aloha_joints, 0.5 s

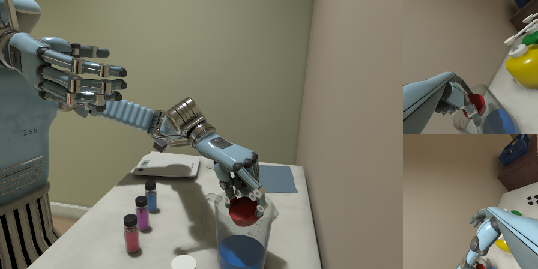R joints 112 71 -58 143 -133 93 3, 528 -35 1176, 56 82 -10, 80 -57 -20, 108, tips 16 23 126, 25 155 127, 7 155 127, -11 156 122, -28 156 103. L joints 57 49 -27 103 -144 62 -150, 706 124 890, 21 -1 -98, -93 31 -21, 32, tips 16 -50 128, 17 -128 128, 6 -69 74, -9 -63 62, -21 -62 54. Torso joints 252. Camera 897 -382 1224, -47 82 -32, 87 50 0
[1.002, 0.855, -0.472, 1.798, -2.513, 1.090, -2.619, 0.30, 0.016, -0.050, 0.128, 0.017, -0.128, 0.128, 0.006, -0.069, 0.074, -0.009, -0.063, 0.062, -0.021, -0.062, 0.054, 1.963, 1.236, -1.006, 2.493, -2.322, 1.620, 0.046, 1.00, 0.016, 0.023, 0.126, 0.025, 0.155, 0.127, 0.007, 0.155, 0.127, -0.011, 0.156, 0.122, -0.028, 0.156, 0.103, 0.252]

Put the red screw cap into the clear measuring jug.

[0.949, 0.827, -0.481, 1.783, -2.563, 1.041, -2.623, 0.16, 0.015, -0.052, 0.128, 0.016, -0.124, 0.127, 0.007, -0.068, 0.071, -0.010, -0.063, 0.063, -0.020, -0.062, 0.054, 1.962, 1.236, -1.007, 2.493, -2.323, 1.620, 0.047, 1.00, 0.016, 0.023, 0.126, 0.025, 0.155, 0.127, 0.007, 0.155, 0.127, -0.011, 0.156, 0.122, -0.028, 0.156, 0.103, 0.252]
